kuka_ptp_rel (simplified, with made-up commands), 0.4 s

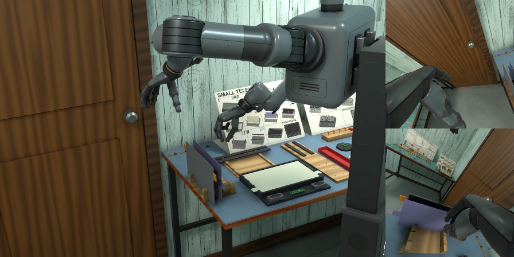R joints 36 63 -85 106 -10 -17 82, 481 -97 211, 8 19 -98, 79 59 18, 4, tips 17 37 123, 25 58 124, 6 59 124, -13 41 66. L joints 84 86 -88 118 -116 54 -117, 529 199 437, 0 1 -100, -100 0 0, 96, tips 17 13 122, 29 -106 123, 6 -107 125, -18 -107 121. Torso joints 901. Base. Camera -432 1310 968, 56 -73 -39, -81 -59 -5

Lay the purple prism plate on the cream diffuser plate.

R: PTP_REL {A1 -0.47, A2 -12.89, A3 5.91, A4 -19.07, A5 -7.17, A6 22.19, A7 -13.04}
R: GRIP(9.0)
L: PTP_REL {A1 0.02, A2 0.07, A3 0.01, A4 0.14, A5 -0.05, A6 0.04, A7 0.08}
